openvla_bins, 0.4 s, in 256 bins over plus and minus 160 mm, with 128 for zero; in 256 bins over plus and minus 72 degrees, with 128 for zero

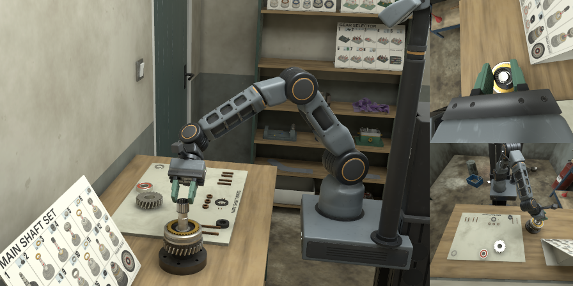R -87 145 1340, -14 84 -53, -99 -7 14, 34. Base. Camera 793, 2 -94 -34

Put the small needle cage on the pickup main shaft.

128 153 137 128 128 128 0 128 128 128
